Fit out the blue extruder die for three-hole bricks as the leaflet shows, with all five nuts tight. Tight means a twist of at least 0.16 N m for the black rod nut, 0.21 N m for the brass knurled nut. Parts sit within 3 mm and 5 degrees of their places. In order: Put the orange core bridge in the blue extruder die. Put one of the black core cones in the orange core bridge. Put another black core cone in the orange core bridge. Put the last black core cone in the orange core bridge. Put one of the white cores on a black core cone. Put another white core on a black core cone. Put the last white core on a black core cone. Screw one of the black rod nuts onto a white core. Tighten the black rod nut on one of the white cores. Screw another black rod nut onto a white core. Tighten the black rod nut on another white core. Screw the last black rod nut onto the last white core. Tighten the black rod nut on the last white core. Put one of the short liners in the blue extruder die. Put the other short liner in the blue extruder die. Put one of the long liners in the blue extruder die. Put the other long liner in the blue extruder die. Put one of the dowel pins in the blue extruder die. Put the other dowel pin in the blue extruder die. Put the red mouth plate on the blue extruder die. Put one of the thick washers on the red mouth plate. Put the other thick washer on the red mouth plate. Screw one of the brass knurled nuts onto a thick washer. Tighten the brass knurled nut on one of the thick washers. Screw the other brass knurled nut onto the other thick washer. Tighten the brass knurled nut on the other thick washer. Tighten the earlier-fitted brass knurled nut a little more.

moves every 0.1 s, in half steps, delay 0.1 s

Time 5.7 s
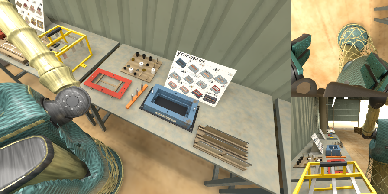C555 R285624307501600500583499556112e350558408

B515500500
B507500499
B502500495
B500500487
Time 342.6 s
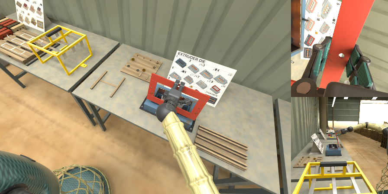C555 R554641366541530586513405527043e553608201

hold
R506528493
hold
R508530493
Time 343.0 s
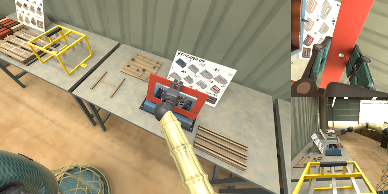C555 R553641367541529586512404527043e553612200

R500534498492500507500
R500538500488500508500e501502506
R502542498486498509500e501504506
R505548497485498511500e501504506
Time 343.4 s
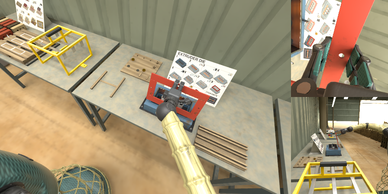C555 R554641367541532586514405528043e553612200

R505558497485498511500
R506562501483498511500e501492515
R508564512475498513460e500460529
R514564521468500516460e497426553
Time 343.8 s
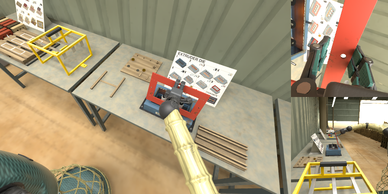C555 R556643368537537585518407532052e553611201

R515566528464500517460
R514564530462500516460
R515564526462502516460
R516564522462502516460
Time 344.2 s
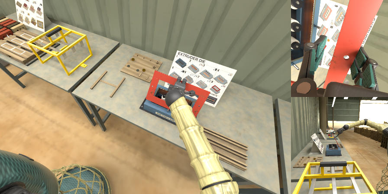C555 R560649378531559575527419552063e550586220

R512562519462502516460
R511562515462500516500
R510562512464500515500
R509562508464500515460
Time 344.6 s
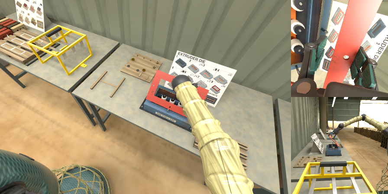C555 R565657386523577559535437569060e545573240

R505560505464500515460
R504558501466500515460
R501554496469500512460
R498548491471500510460
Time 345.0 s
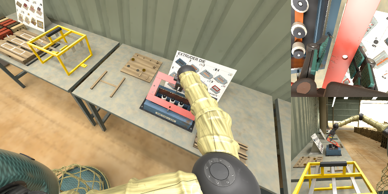C555 R568666392514590541541457580055e543575257

R495544487473498511460
R493538484476498509460
R494534482478500508460
R492528480480500508460
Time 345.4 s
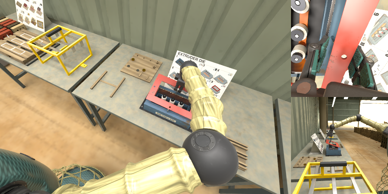C555 R569674395507596527543473586052e541579269

R492526480482498506500
R490524479482496508500
R490530479482498508460
R492540480482498508460
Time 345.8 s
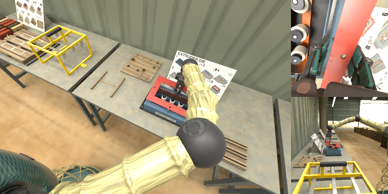C555 R570676396503598517544483588050e539582276

R490544479482498506460
R495528487487498505460
R499526496489498504490
R498532500491500504490
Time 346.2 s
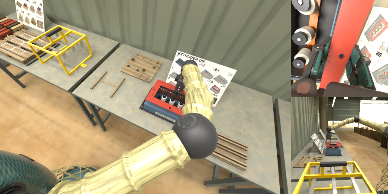C555 R569682394498600508544493589042e538585280

R498534500493500503460
R500530502493498503490
R500538502489500504490
R500544500489500504490
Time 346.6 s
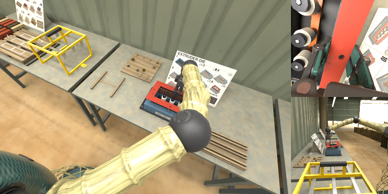C555 R569686394495600502544501590042e537589287

R502542498491500502500
R505536497494500501500
R503528497
hold
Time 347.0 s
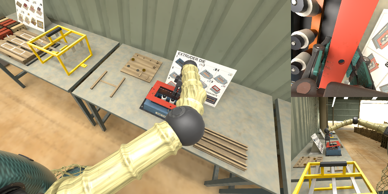C555 R569689394492600496544507590042e536592290

hold
hold
hold
hold
